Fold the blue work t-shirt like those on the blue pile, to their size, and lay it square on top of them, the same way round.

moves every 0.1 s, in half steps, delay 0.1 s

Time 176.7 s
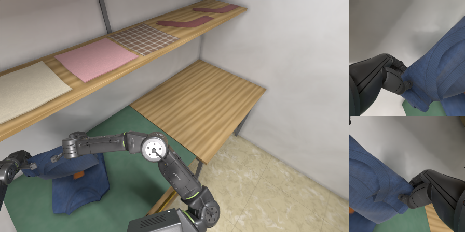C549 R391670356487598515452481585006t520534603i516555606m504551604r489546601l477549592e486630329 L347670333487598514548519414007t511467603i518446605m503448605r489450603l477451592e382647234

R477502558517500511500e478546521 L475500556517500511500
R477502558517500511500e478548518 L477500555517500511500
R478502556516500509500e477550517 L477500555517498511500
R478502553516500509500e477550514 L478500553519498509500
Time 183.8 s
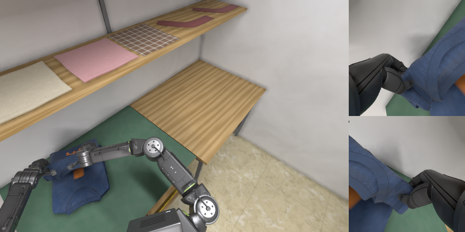C549 R389705362488599511453485587006t519534603i516555605m503551605r489546601l477549592e482662344 L345705340488599512547516413006t512467603i518448605m503449605r489451603l477452592e379660241

R515524475478500488500e493498493 L515526475477500490500t503478490
R513522477480500490500e491504495 L515524475478500491500r500503499
R513522477477500490500e496506496 L513524477478500491500i499515494
R513522477477500490500l500499500e491506495 L512522478478500491500t503477489m500507497l500501500
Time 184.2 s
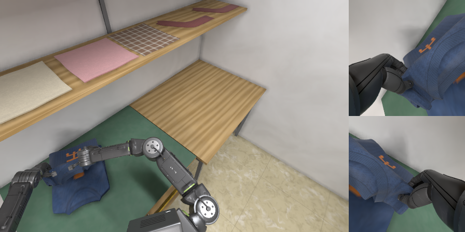C549 R391710358495600500453498588006t519533603i516554605m503550605r489546601l477549592e482661344 L347710335494600500548503412006t512468603i517448605m504449605r489451603l477452592e380660242

R512522478477500490500e493504493 L513522480477500490500
R510522480478500491500t497522489m500494498e490506493 L512520481478500488500
R511522483478500491500e490508493 L511520483478500488500
R512520484478500491500e487508493 L511520483477500490500
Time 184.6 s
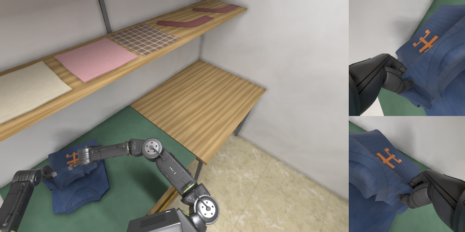C549 R393714354500599488453511588006t519533603i516554605m503550605r489546601l477548592e481662343 L348714332500599488547490413006t512468603i517448605m503450605r489452602l477453592e380661244

R512520484478500488500i500484495e490508491 L511520483477500490500
R511518485480500490500e487510491 L511518485478500491500
R508512488484500494500i501484495e488506492
Rt497523489e491504495 L505504494491500498500
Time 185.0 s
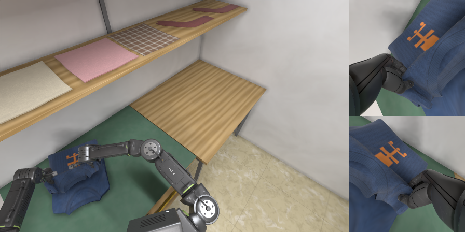C549 R394717351506597477454523586006t519533604i516554605m503550605r489546601l477548592e480662342 L350717329506597477546477415006t512468603i516448605m503450605r489452602l477453592e381662247

R504502496496500499500 L504500496496500499500
Ri499483494m501494497
Rl500499500
R503498500
hold
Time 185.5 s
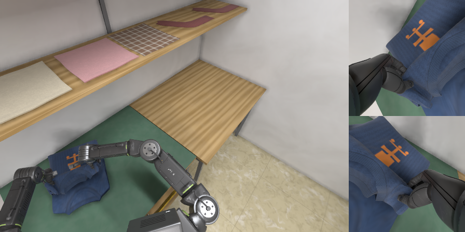C549 R395718351507596474454526585006t519532604i516553605m503550604r489546601l477547592e479663342 L350717328507596474546474415006t512468603i516449605m503450605r489452602l477453592e382662249

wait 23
R507498495499500499500 L505498494497500500500
R509500490 L508500488
R511500485497500497500 L511500485496500499500
R511502485496500499500 L511502483496500499500
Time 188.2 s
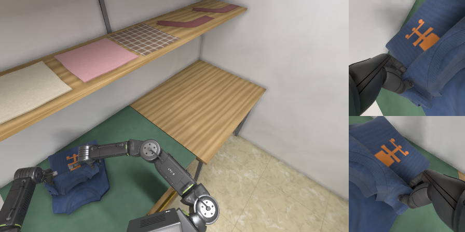C549 R395718350507596473454527585006t519532604i516553605m503550604r489546601l477547592e479663342 L350718328507596473546473415006t512468603i516449605m503450605r489452602l477453592e381662249

R509502484496500499500e497494497 L511502485496500499500
R509504487e500490497 L509504487
R508506488499500499500e498494496 L508508488
R507510490e497502497 L508510488499500499500
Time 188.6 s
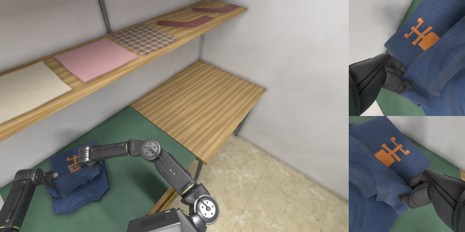C549 R396718348508596472455529584006t519532604i516553605m503549604r489546601l477547592e480662342 L352718326508596472546471416006t512468603i516449605m503450605r489452602l477453592e381662247

R507516490e499506499 L507516490
R507522493 L505520491
R507524493 L505524491
R507526493 L507524493
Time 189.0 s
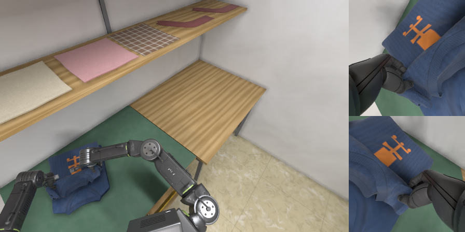C549 R397721346509596472455529584006t519532604i516553605m503549604r489546601l477547592e480661342 L352721324508595471545471416006t512468603i516449605m503450605r489452602l477453592e380663245

R507524493501500501500 L507524493503500503500
R507524493506500503500 L505524491506500503500
R507522493512500505500 L505524491512500505500
R507522493514500508500 L505522491513500507500
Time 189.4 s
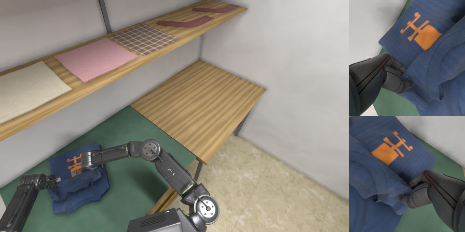C549 R397725345508596473454527585006t519532604i516553605m503549604r489546601l477547592e480663342 L353725323507596473546473415006t512468603i516449605m503450605r489452602l477453592e379664244

R505516494 L505516494512500505500e495500479
hold
L504502498
hold
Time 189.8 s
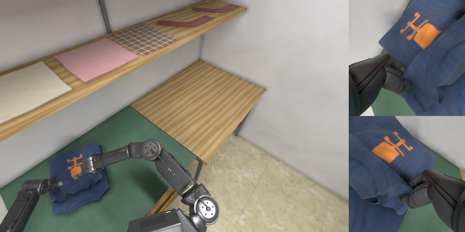C549 R398728345505598478454521586006t519532604i516553605m503550604r489546601l477547592e481663343 L353728322505598478546479414006t512468603i516448605m503450605r489452602l477453592e378665240

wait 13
R503502500503500500500 L501500499501498501500
R504502498510500504500 L503500497509498505500
R506502497517500508500 L504500496517498508500
R507504495523500510500 L504500496525500512500
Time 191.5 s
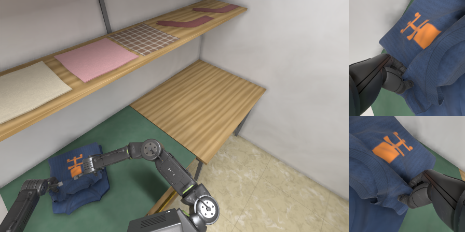C549 R397728345504598480453520586006t519532604i516553605m503550604r489546601l477547592e481662343 L353728322504598480547480414006t512468603i516448605m503450605r489452602l477453592e378664239

R505504494525500512500 L505502494526500513500
R504506496527500512500e494482489 L504502496526500513500
R504504496527500512500 L504502496526500513500
R504504498
